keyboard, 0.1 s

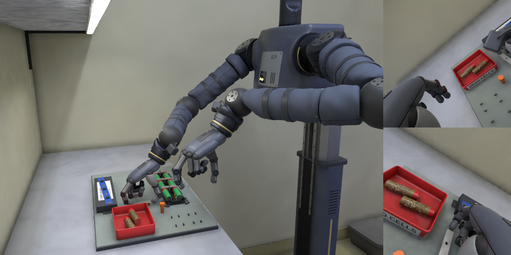R -155 456 914, 5 98 -17, -95 0 -30, 36, tips 15 11 112, 15 82 113, 7 43 74, -10 40 66, -21 39 60. L 11 323 774, 0 100 -1, 95 1 31, 72, tips 15 -4 124, 23 -90 125, 6 -90 125, -10 -40 66, -21 -39 59. Base. Camera 477, 0 23 97, 100 1 0

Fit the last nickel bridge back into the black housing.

R> x4 thumb 0 4 -5 index 0 -4 -6 L> x1
